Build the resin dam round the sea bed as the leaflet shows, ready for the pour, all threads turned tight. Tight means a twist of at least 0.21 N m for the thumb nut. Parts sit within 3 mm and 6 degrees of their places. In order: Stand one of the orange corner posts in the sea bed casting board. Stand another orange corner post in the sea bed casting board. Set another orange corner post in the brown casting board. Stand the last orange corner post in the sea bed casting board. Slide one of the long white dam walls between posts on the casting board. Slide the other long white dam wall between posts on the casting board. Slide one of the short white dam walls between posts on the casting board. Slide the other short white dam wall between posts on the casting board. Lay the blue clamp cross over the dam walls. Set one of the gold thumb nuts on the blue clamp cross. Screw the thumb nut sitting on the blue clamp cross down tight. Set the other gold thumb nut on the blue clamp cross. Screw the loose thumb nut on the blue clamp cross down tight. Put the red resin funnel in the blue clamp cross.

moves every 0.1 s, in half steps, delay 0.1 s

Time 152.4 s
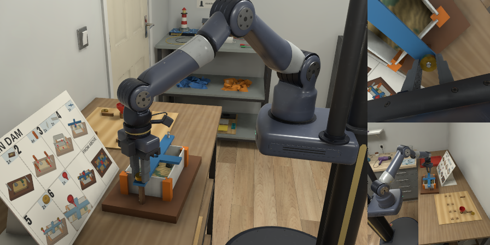C524 R478633460500600499559499419027e539536507

R503498502501610498500
R503498502500612500500
R502498501500610500500
R502498501500610500500
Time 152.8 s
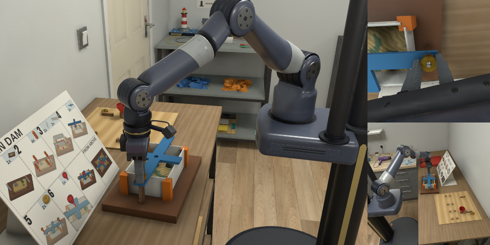C524 R478633460500600499480499402027e539536507

R502498501500610500500
R502498501500610500500
R502498501503610499500
R502498501503610499500
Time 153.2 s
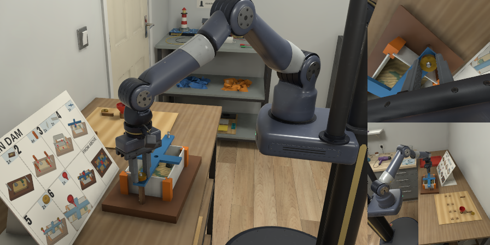C524 R478633460500600499414499448028e539536507

R502498501500610500500
R502498501500610500500
R502498501500606500500
R502498501500602500500
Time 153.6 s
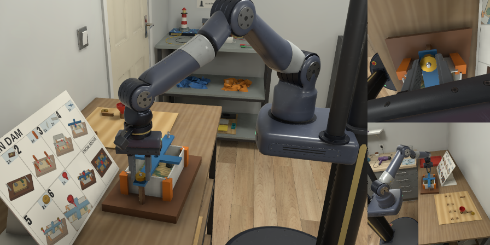C524 R478633460499600499403500526027e539536507

R502498501500580500500
R502498501500552500510
R502498501500528500500
hold
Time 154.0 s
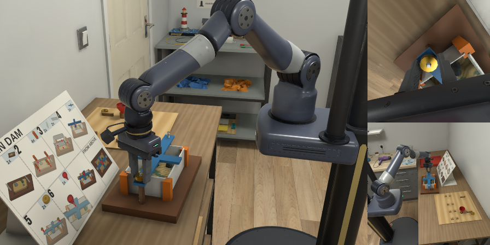C524 R478633460499600499424500564037e539536507

hold
R502498501500494500500
R502498501500470500500
R502498501500444500500
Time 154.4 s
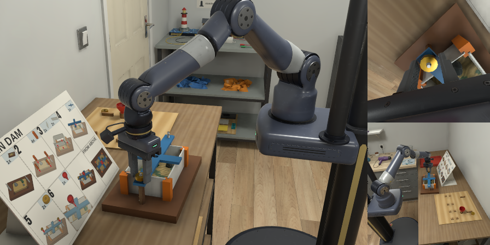C524 R478633460499600500418500557037e539536507

R503498502499416502500
R503498502499396502500
R502498501500390500500
R502498501500388500500
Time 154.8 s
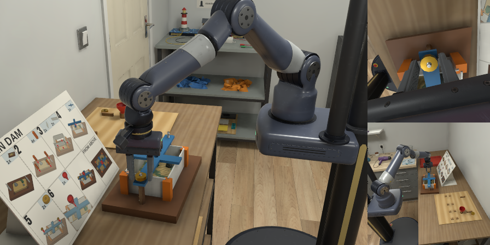C524 R478633460499600499400499500037e539535507

R502498501498388499500
R502498501498386499500
R501500503500388500500
R502498504499388502500
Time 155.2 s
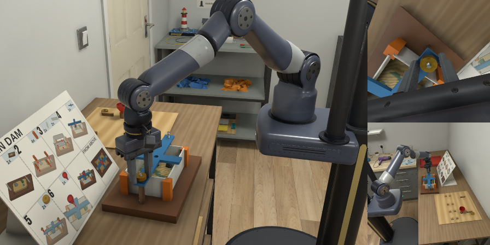C524 R478634460500600499441499419037e539536507

R503498502499386502500
R502496501500386500500
R502498501500388500500
R502498501500388500500
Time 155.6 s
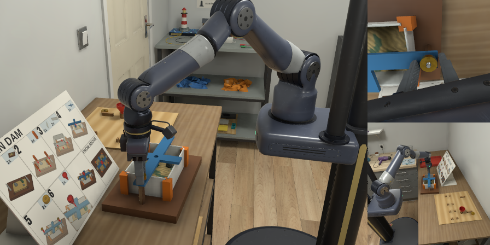C524 R478633460500600499522499402037e539536507

R503498502500388500500
R503498502500388500500
R503498502498386499500
R502498501498386499500
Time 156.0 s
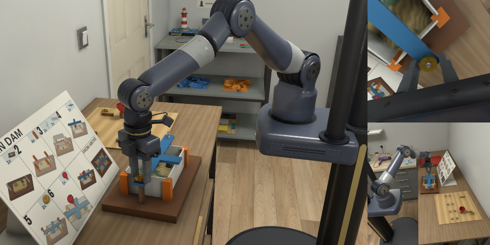C524 R479633460501600500587499451037e539536506

R501498503500390500500
R501498503500398500500
R502498501500420500500
R502500501499444502463
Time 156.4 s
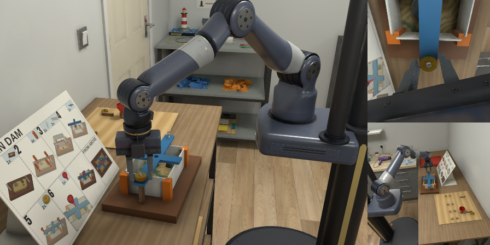C524 R478633461501600501598499522037e539537506

R502498501499472502500
hold
hold
hold
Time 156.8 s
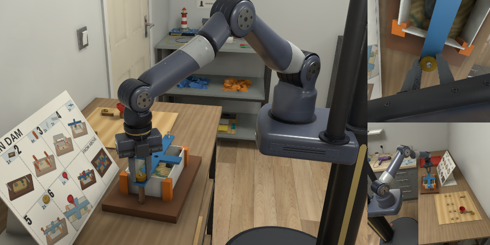C524 R478633460500600501594500534028e539536506

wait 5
R503496502500528500500
R503496502500558500500
R503496502500584500500
R503496502500600500500
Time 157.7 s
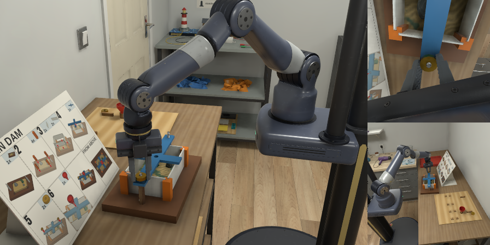C524 R478634460500600500600500506028e539536506

R503496502500608500500
R503496502501608498500
R503496502501608498500
R503496502500610500500
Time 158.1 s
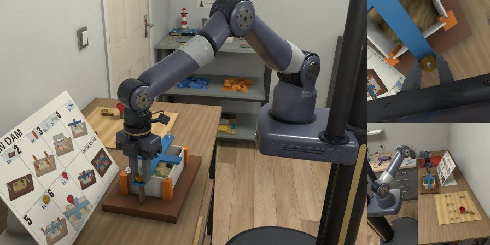C524 R478634460501600500574500433028e539536506

R503496502500610500500
R503496502500610500500
R502496501500606500500
R502496501500602500500
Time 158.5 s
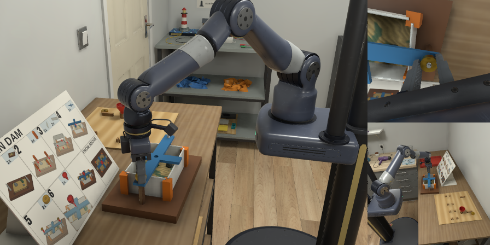C524 R479634460500600499502499400027e539536507

R502496501500582500500
R502496501500564500500
R502496501500556500500
R502496501500554500500
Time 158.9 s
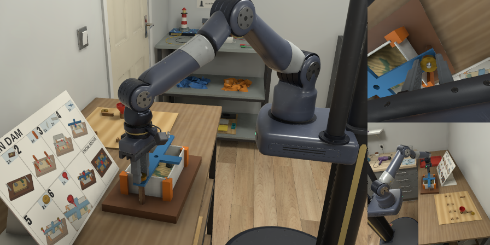C524 R478634460500600499446499416027e539536507

R501496503500552500500
R501496503500552500500
R502496504500552500500
R502496504501554498500
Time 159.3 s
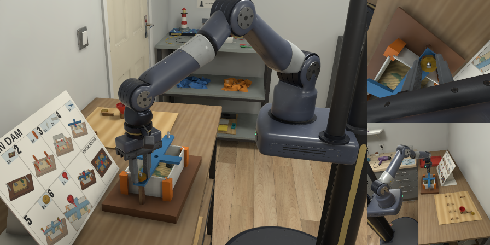C524 R478634460500600498418499443027e539535507

R502496504501554498500
R502498501500488500500
hold
hold
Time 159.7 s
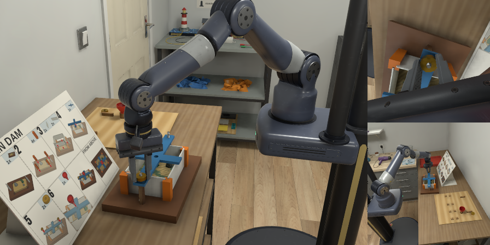C524 R478634460500600499412499452027e539536507

hold
hold
R502498501500516500500
R501498503500530500500
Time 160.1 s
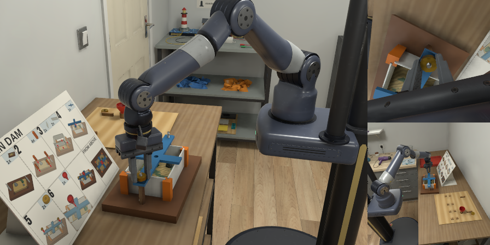C524 R478634460500600499411499455027e539536507

R501498503500536500500
R501498503500532500500
R501498503500520500500
hold
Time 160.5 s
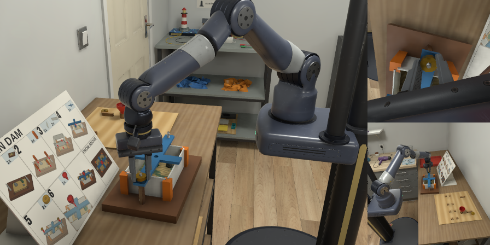C524 R478634460499600498404499473027e539536507

hold
R502498501500502500515
hold
hold
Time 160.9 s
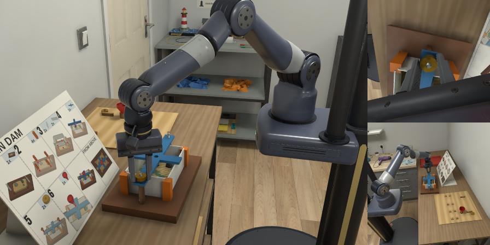C524 R478634460500600498403499474039e539536507

R503498502
hold
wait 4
R502500501
hold
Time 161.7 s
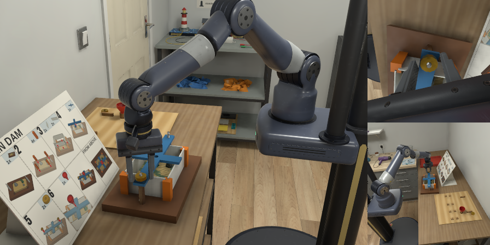C524 R478634460500600499403499475042e539536507

hold
hold
R501478503
R501458510
R489452543503498502500
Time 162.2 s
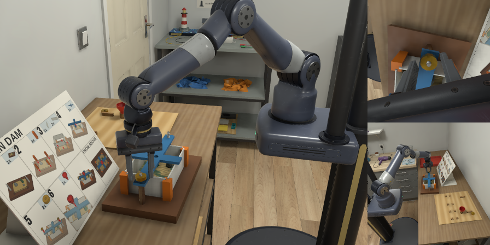C524 R478631460499600498403499475042e539535507

R477458583506496502500
R465474611507494500500
R460488627509494501503
R458498633509494501500
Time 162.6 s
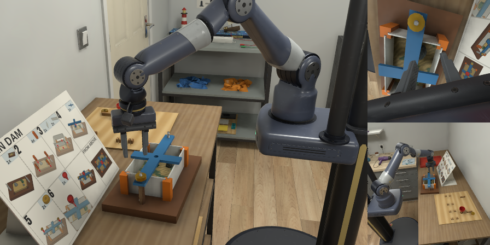C524 R471624483498600504404499471045e538528518

R459498631508492503500
R458498633508492503500
R460498630508494503500
R458498630508494503500
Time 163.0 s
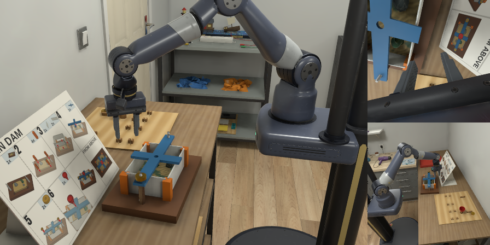C524 R461624511496600509406500466045e534526531

R458498630508494505500
R458498633508492505500
R459498628508492505500
R457498632510492507500
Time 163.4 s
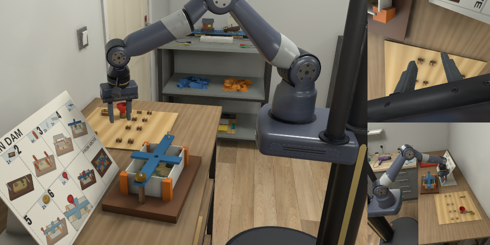C524 R451624539493599515408499461045e530527543

R457498632510492507503
R457498632510492507500
R457496632512492508500
R457496632513492509500
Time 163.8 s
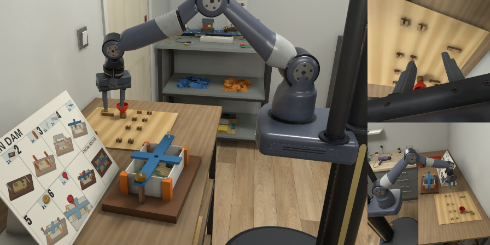C524 R441624568487597521411498455048e526532554

R457496632515490510500
R457498632516490508500
R457498632516490508500
R455498631518490509500
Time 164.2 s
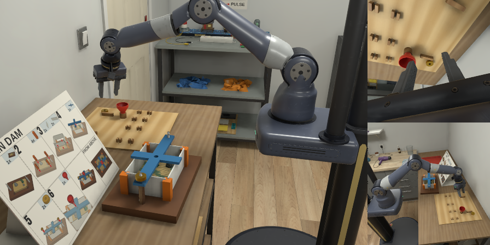C524 R431623596480593530414498448048e522541566

R455500631519490510500
R459522614517490511500
R467548593515492510503
R480572556510496507500
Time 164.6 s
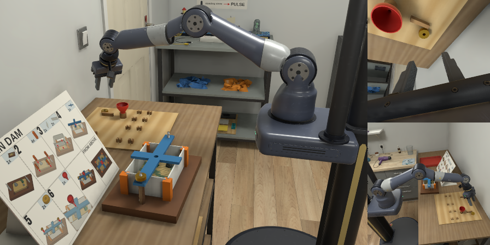C524 R422629621471587540418499443050e518555576

R491580525505498503500
R497566505503498502500
R501546498
R501522496
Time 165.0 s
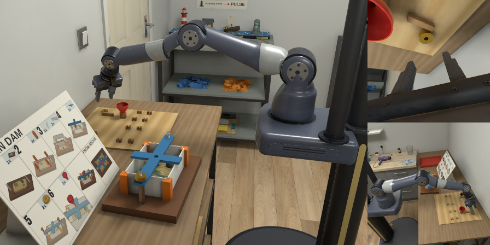C524 R420643625470586542419500442051e515565578

hold
hold
hold
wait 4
R501510498500500500495
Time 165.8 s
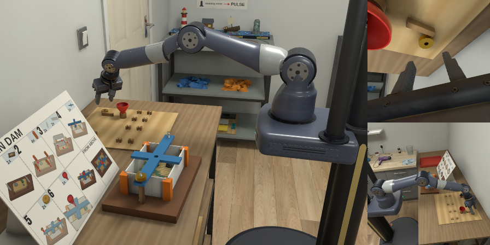C524 R420644624470586542419500442051e515565578

R499524497500500500493
R498536499
R500540500
R500536500
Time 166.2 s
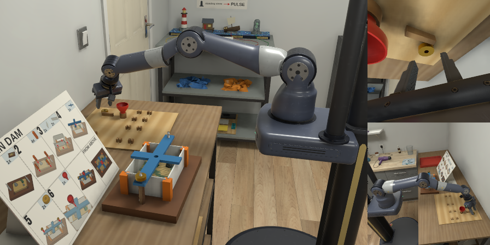C524 R420651624470586542419500442044e514571578

R500526500
R503514499
hold
hold
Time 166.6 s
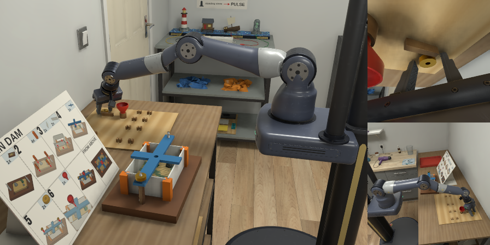C524 R419655624470586542419500442044e514574578

R502496501499500502460
R502498501499500502460
R503498499500500500460
R503498499500500500466
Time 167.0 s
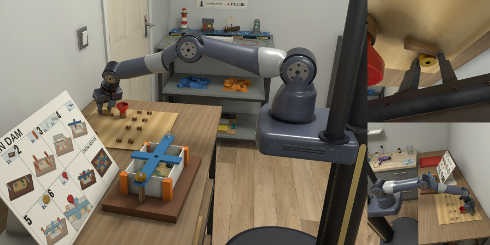C524 R419655624469586542419499442030e514574578

hold
hold
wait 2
R503478499
R503454499
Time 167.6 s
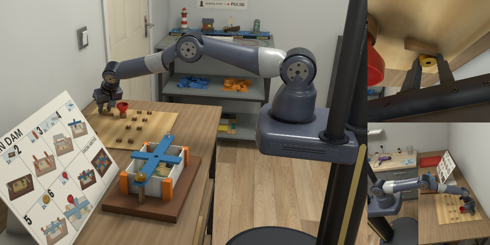C524 R420654624469586541419499442029e514572578

R501426498
R503410499
R503398499
R505398496499498497500
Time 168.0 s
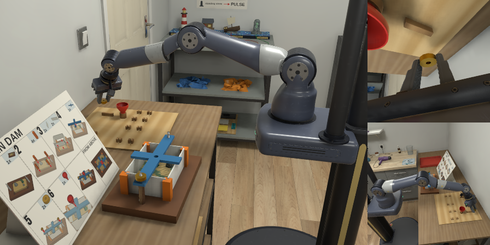C524 R419638624469585542419499441029e516561578

R521408475497484491500
R540424447493466481500
R559454421489450476500
R568486404485438471500
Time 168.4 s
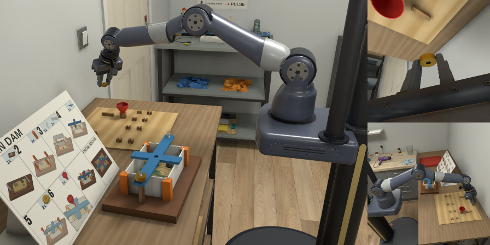C524 R425620616471589534431504428029e523542574

R576500395483430475500
R580502390483428479500
R582500386484426485500
R583500385483426489500
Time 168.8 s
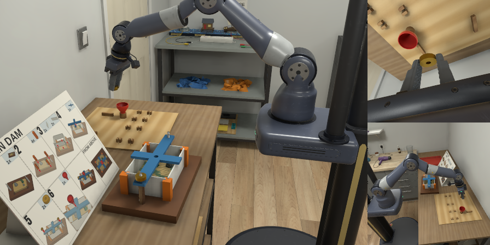C524 R441620594475596510476504403029e532526569

R584500383482426495500
R584500383481426500500
R585500381483424503500
R585498381483426508500
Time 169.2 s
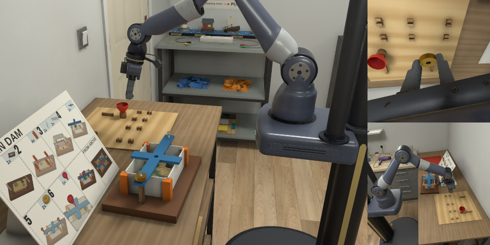C524 R459620569479597486531493405029e542515564

R585498381482428512500
R584498383485430516500
R586498384485430519500
R585498386486432522500
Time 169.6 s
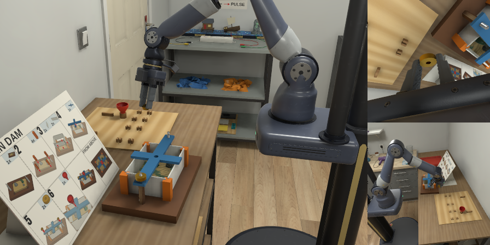C524 R477620543483592465575489435029e551508557

R579504394487438523500
R567510410488446521500
R545522443493466514500
R518528480497488505500
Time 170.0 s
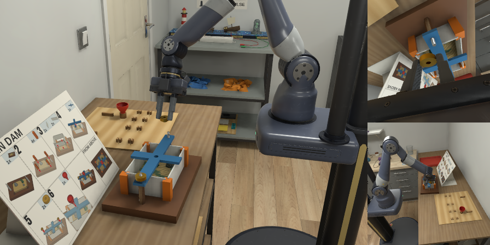C524 R492621522487586451596499473029e554506552

R504522498
hold
hold
hold
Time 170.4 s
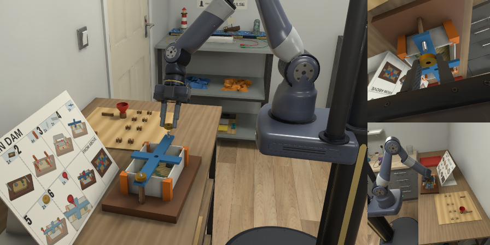C524 R493625521488586450597500476029e552507552

hold
hold
R502500501
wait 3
R502502504
R502506504499498502500
R501508503
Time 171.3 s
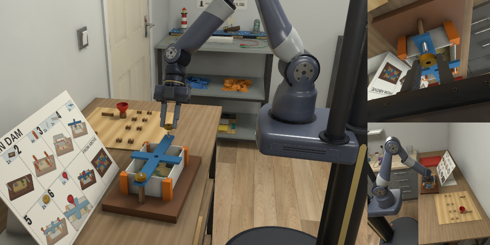C524 R493626521488586450597500476029e551507552

R501508503
R501508503502500501500
R502510501
R502510501
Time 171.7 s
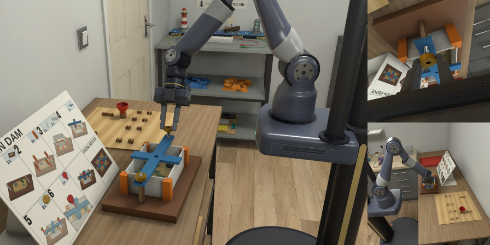C524 R493628522487586451597501477029e550508552

R502510501
R502510501
R502510501
R502510501
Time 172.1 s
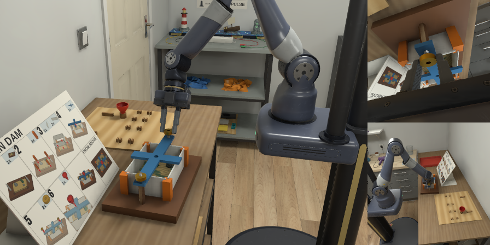C524 R493631522487586451597501477029e548510552

R502510501
R502508501
R502498501
hold
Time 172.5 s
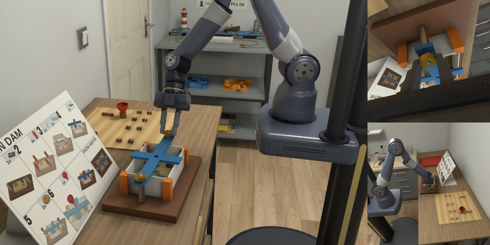C524 R493631522487586450597501477029e547510552

hold
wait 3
R502498501500500500515
hold
hold
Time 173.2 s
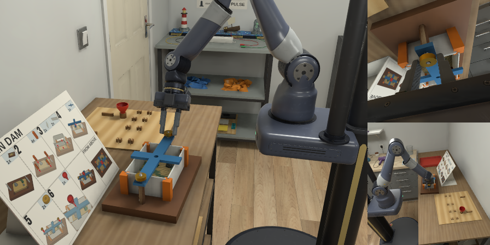C524 R493631522487586450597501477040e548510552

hold
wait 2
R502482501
R502460501
R502442501503494502500
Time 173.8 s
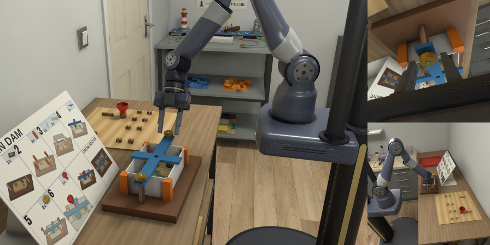C524 R493629522487586451597501477044e550508552

R502438501506484506500
R502460501510468511500
R503486502516454515500
R504500501518448517500
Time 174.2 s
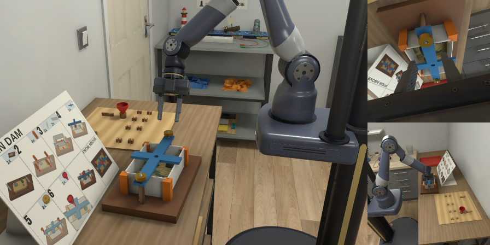C524 R493619522490588454600508494044e556505551

R502500501518446517503
R502502501518444517500
R503500502519444515500
R502500504519446515500
